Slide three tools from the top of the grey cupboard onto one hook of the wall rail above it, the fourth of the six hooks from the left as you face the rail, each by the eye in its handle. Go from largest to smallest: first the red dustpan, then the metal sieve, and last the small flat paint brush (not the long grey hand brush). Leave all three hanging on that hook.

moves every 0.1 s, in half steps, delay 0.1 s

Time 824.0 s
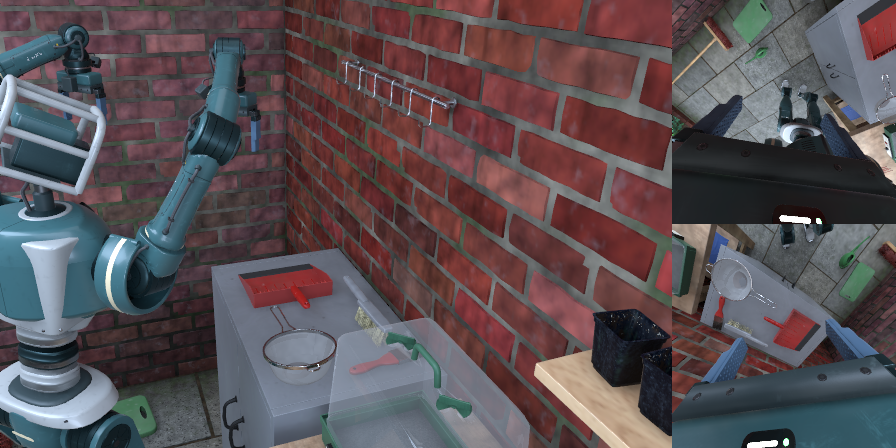C524 R437602598500600500408500540110e441578530 L332603645500600500592500460110e280578600

hold
R500494500 L500494500
R500482500e500482500 L500482500e500482500
R500470500e501466498 L500470500e498466499
R500470500e501464498 L500470500e497464501
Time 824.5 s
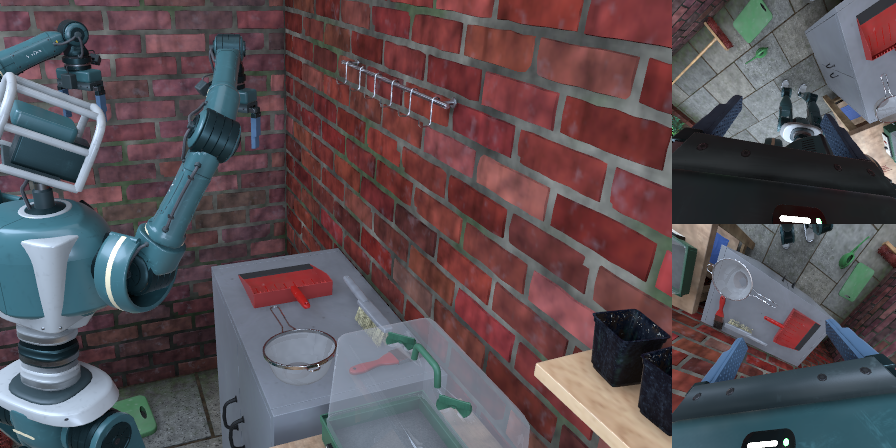C524 R437599598500600500408500540110e441577530 L332600645500600500592500460110e281577600

R500480500e501480498 L500480500e499480502
hold
hold
hold
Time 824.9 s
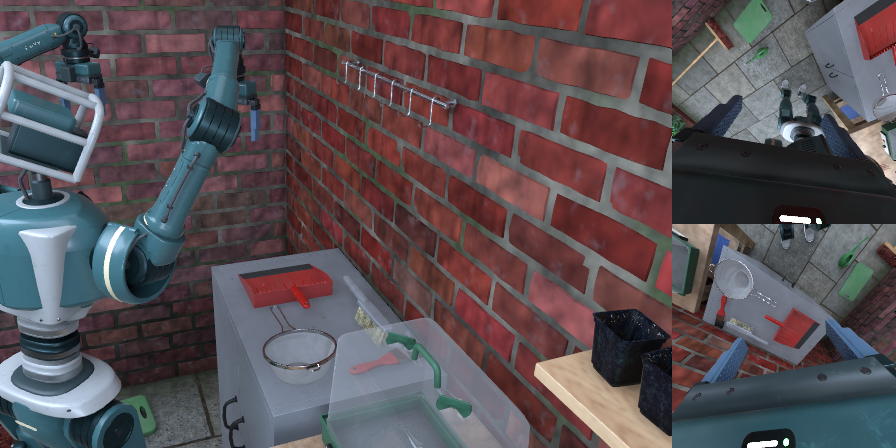C524 R437596598500600500408500540110e441571530 L332597645500600500592500460110e280571600

hold
hold
R498502504
R495508509503504504500
R489514517506506510500
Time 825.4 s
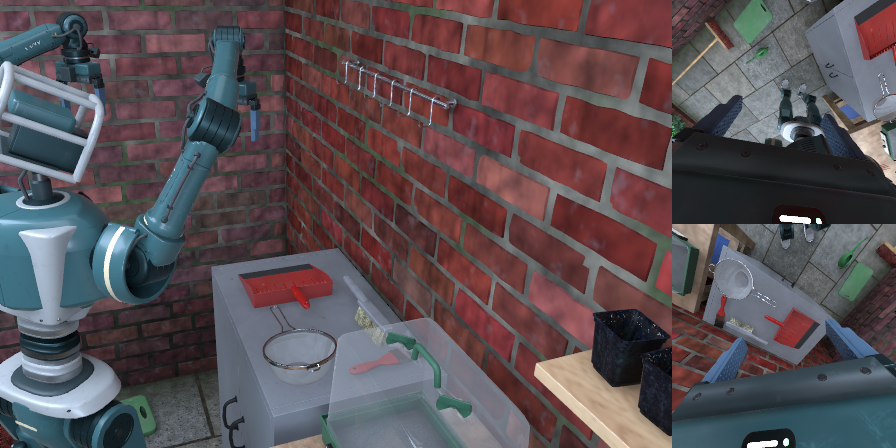C524 R437596599500600501409500540110e441572530 L332597645500600500592500460110e280572600

R483522527507510515500
R477528538509514521500
R469532545511520526500
R462534550511526531500
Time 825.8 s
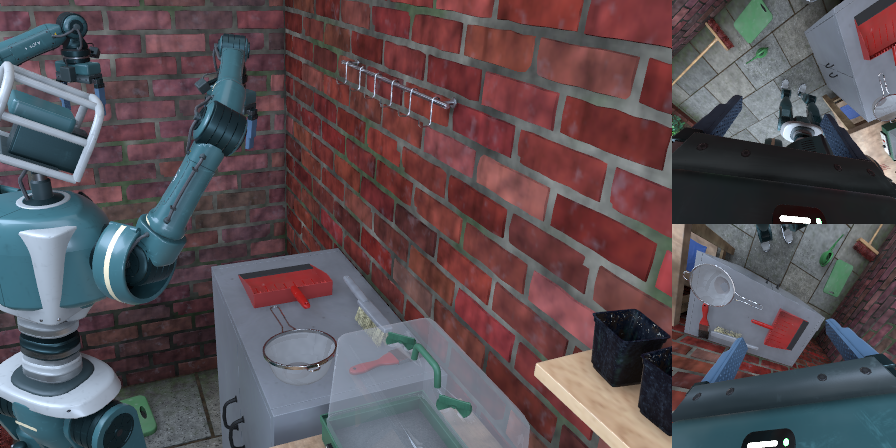C524 R433601605487599507414485548110e443573531 L332597645500600500592500460110e280572600

R456536556509530537500
R450534559509536546500
R445530563505542553500
R444526565501548560500
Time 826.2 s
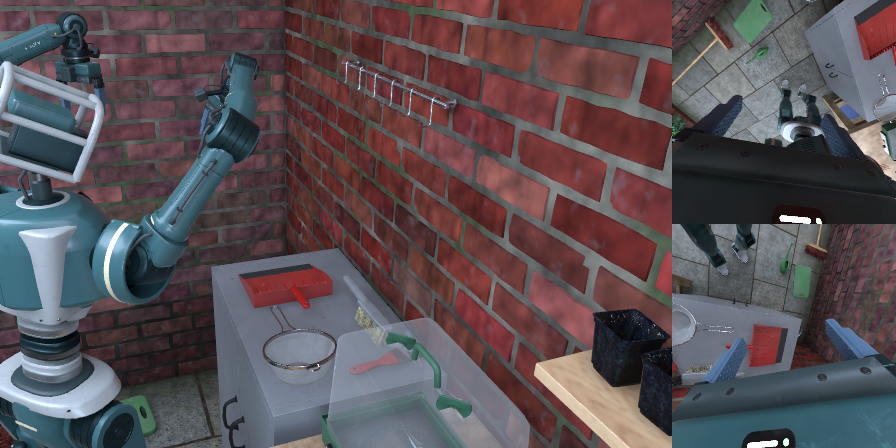C524 R423609618462590520436458565110e449577534 L332597645500600500592500460110e280572600

R446520566496554566500
R454512568488560571500
R464508569480564578500
R478508570474568581500
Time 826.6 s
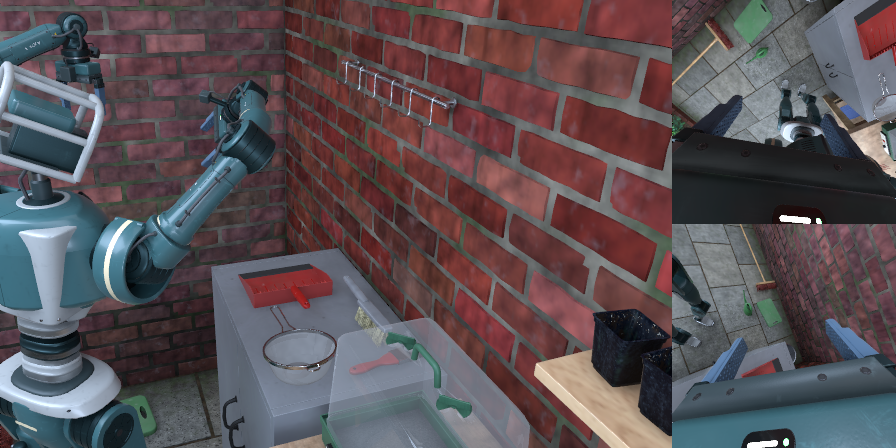C524 R412613632434565538494445583110e456584537 L332597645500600500592500460110e280572600

R494508570467570585500
R510514569461572588500
R528524565455572591500e536548506
R547538560450572591500e537550504
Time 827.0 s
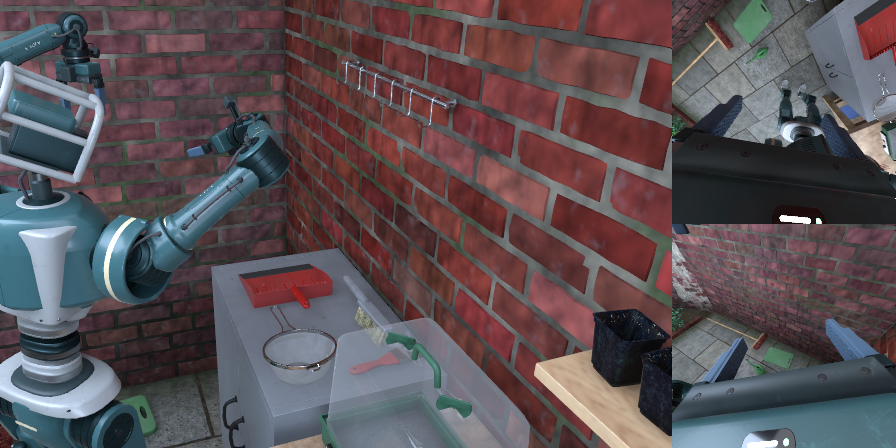C524 R412615647429533563562487577110e462591539 L332597645500600500592500460110e280572600

R561554551448572590500e532548499
R569570540448570588500e529544497
R574586527447570585500e527544497
R573600512447568580500
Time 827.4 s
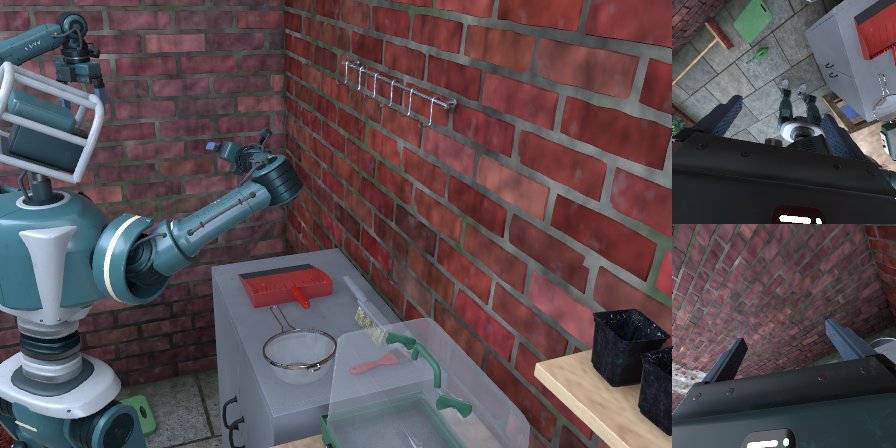C524 R425628657452520585575560528110e469602539 L332597645500600500592500460110e280572600

R571610495447566576500
R567616482449566568500e515532493
R558616468451562560500e513528493
R548610458455558553500e511526492
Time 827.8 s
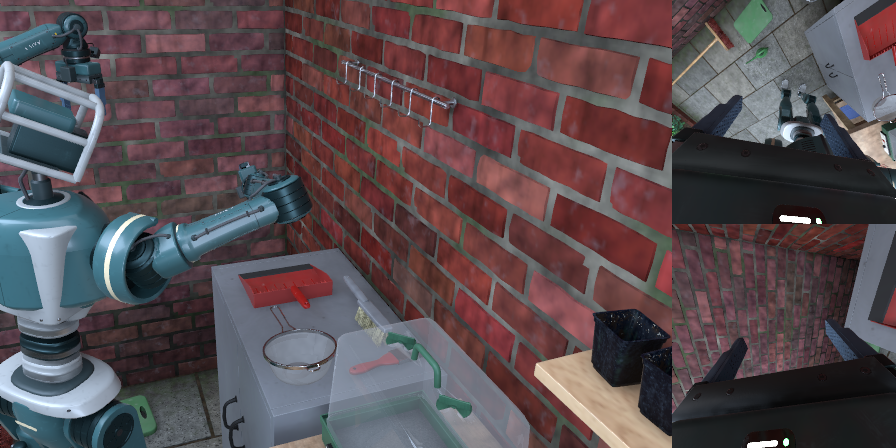C524 R440652656482537591530590469110e474611538 L332597645500600500592500460110e280572600

R538604450459554546500e511526492
R529594447463550539500
R522580448468542533500
R515568451473536524500
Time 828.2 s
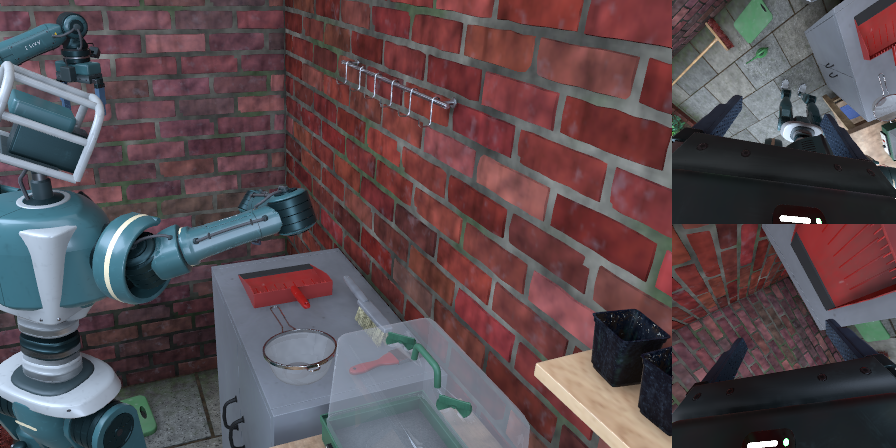C524 R447674645499560580482579441110e477617536 L332597645500600500592500460110e280571600

R512554457478530520500
R507538467483522514500
R505526478489514508500
R501514489494506503500
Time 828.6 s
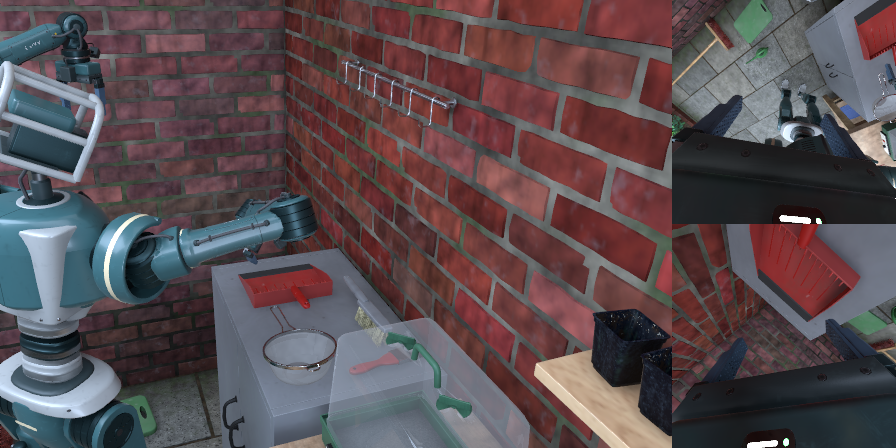C524 R450684636506571570460566437110e478620535 L332597645500600500592500460110e280572600

hold
hold
R500498500
hold
hold
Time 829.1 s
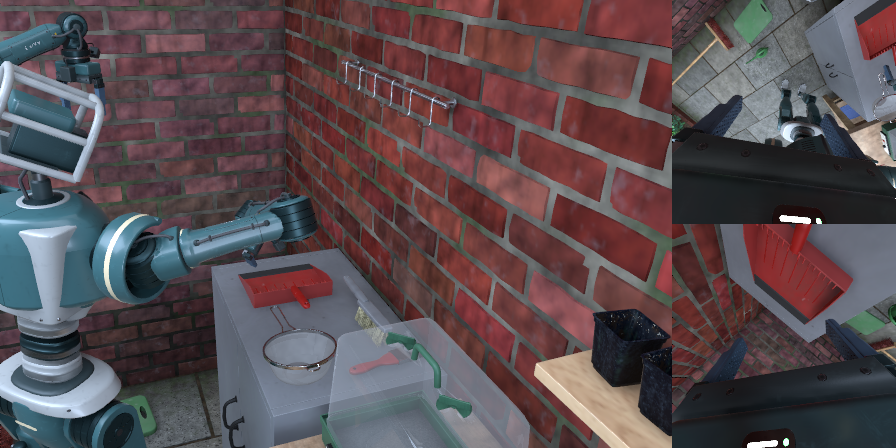C524 R450685636506572569458564436110e478620535 L332597645500600500592500460110e280572600

R500498500
hold
hold
hold
R512510502496506500460e502510505
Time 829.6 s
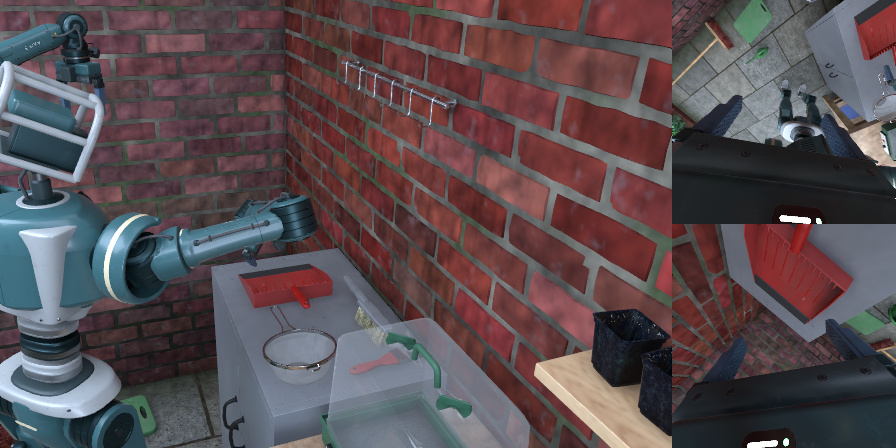C524 R450685636506572569458565436110e478620535 L332597645500600500592500460110e280572600

R522518505489512499460e501518514
R525520504485518499460e498514524
R524518502480524498460e494506531
R526516503476526498500e490498540
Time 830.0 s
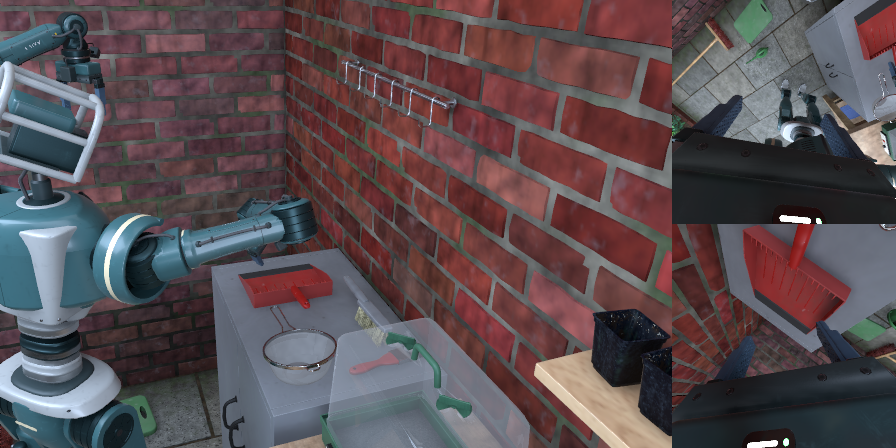C524 R454689636513578561452559435082e478622537 L332597645500600500592500460110e280572600

R527518501473528499500
R527516501473528499500
R527516501473526499500
R527516501473526499500
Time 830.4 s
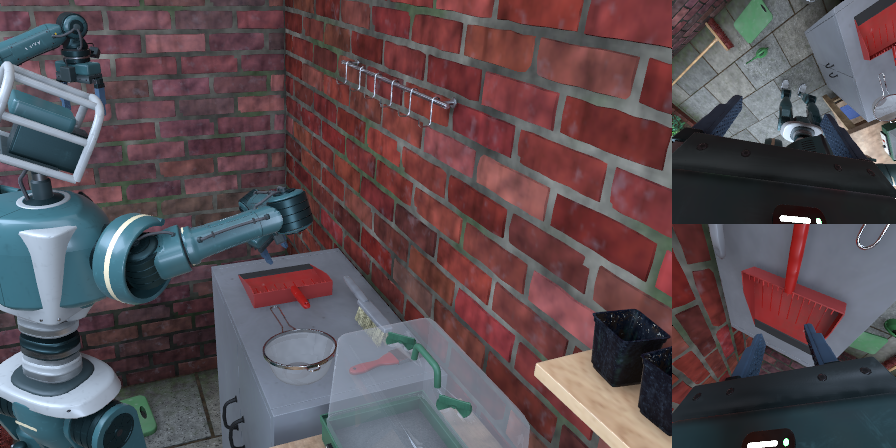C524 R460692637524588541439547436055e475621547 L332597645500600500592500460110e280572600

R525518500472526501500
R525516500472526501500
R525516500472526501500
R525518500471524503500
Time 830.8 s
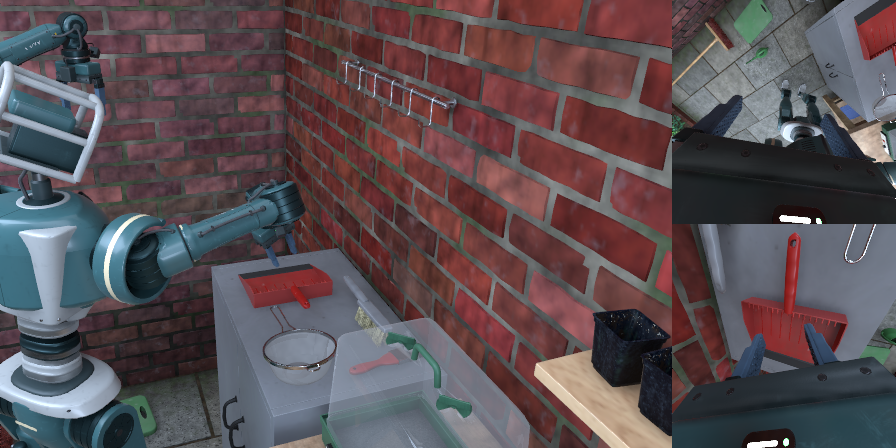C524 R466696637529594516427533441055e470621558 L332597645500600500592500460110e280572600

R523518499470524504500
R522518498470524504500
R522520498472522505500
R520522497472522505500
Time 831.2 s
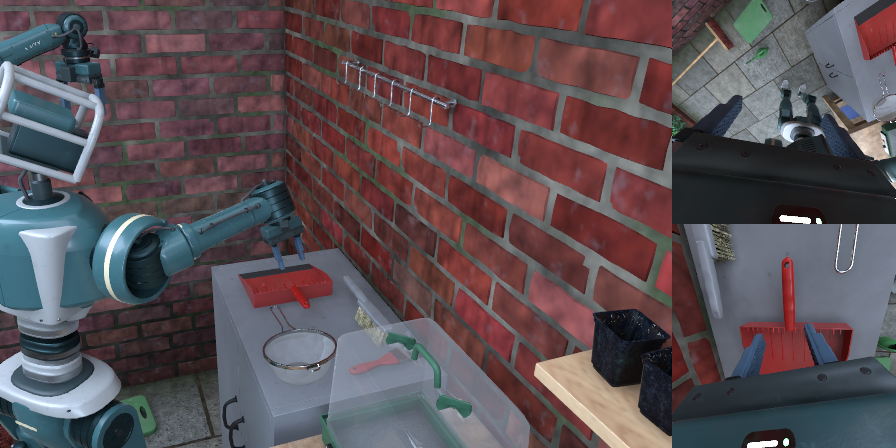C524 R470700636526596490416518449055e464625569 L332597645500600500592500460110e280572600

R515522497471520507500
R511522497476516507500
R507522495481514506500
R506520494486510504500
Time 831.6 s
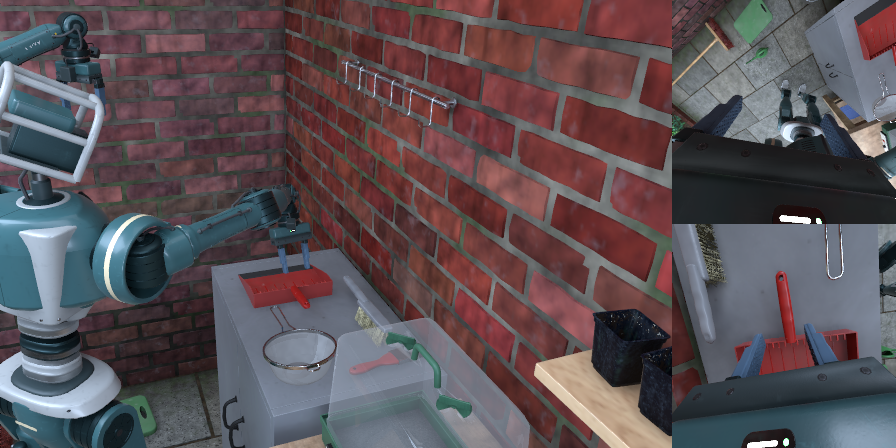C524 R473705636518593468409503459055e455635580 L332597645500600500592500460110e280572600

R503518495492506502500
R502512496
hold
hold
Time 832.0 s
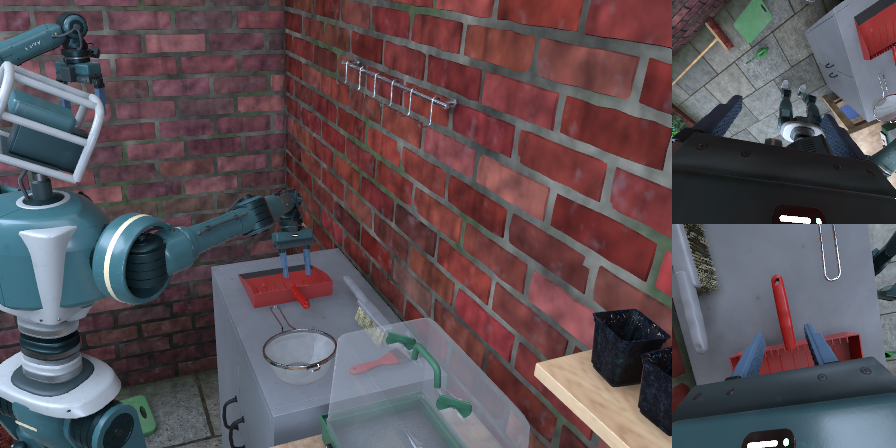C524 R474708635515591462407500463055e450641584 L332597645500600500592500460110e280572600

hold
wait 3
R502500501
hold
hold
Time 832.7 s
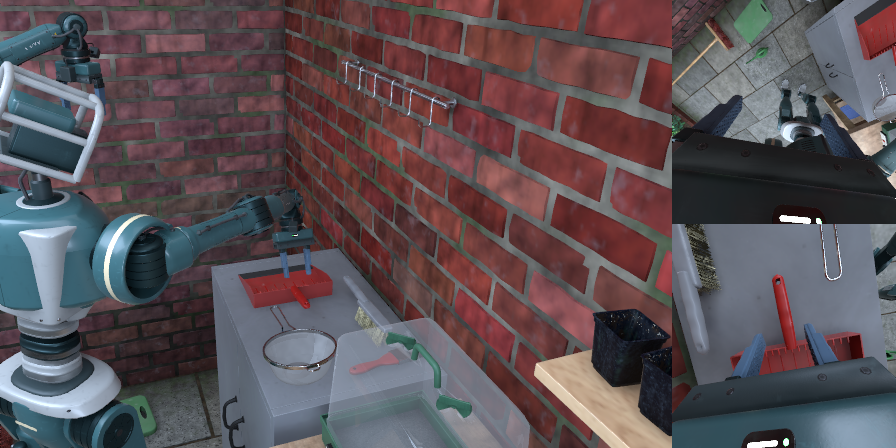C524 R474708635515591463407500463055e450641584 L332597645500600500592500460110e280572600

hold
R501518498
R500536496
R501550489
R504556484e499524497
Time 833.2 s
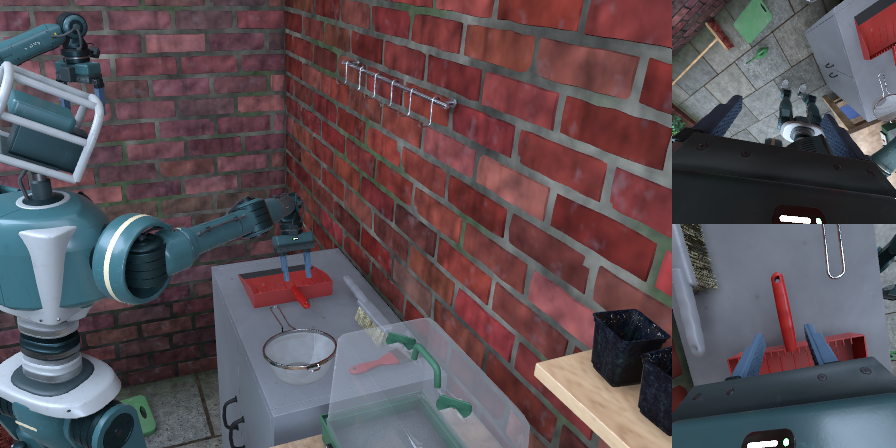C524 R474712634515591462407500463055e450643584 L332597645500600500592500460110e280572600

R505554482e499522497 Le501500498
R504548484500500500500
R505538487
R505522491
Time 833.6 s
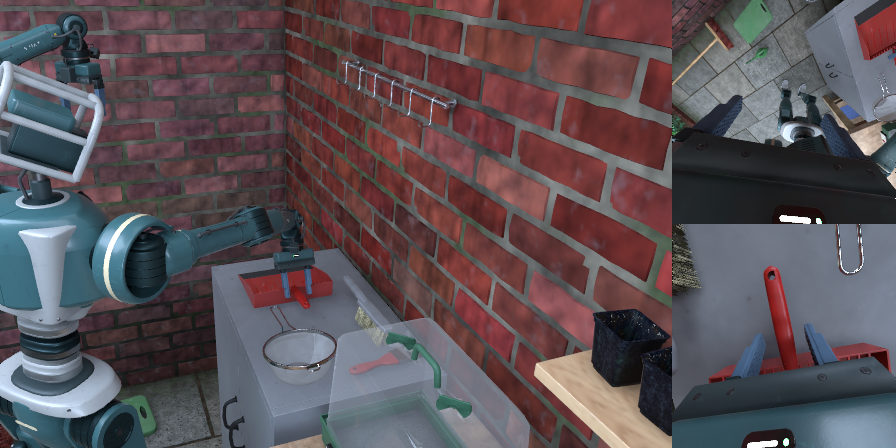C524 R475724631515591462407500463055e451648583 L332597645500600500592500460110e280572600

R501512494
R501504498
hold
R500500500500500500460
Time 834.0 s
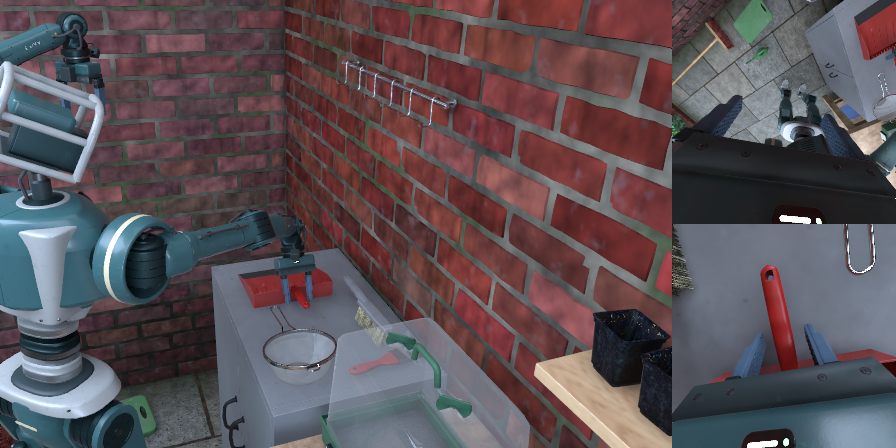C524 R476727630515591462407500463055e451649582 L332597645500600500592500460110e280572600

R498500499500500500460
R500500500500500500460
R500500500500500500460
R500500500500500500466
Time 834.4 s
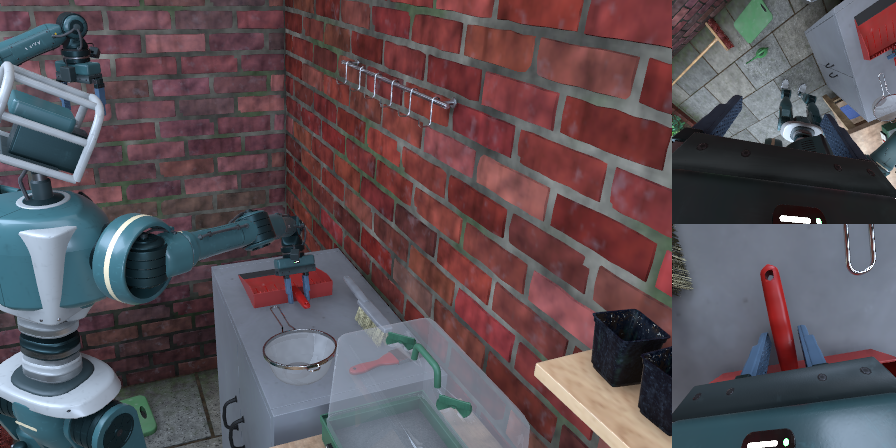C524 R476727630515591462407500463034e451649582 L332597645500600500592500460110e280572600

hold
hold
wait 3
R499496497500496500500
R498494492500490500500
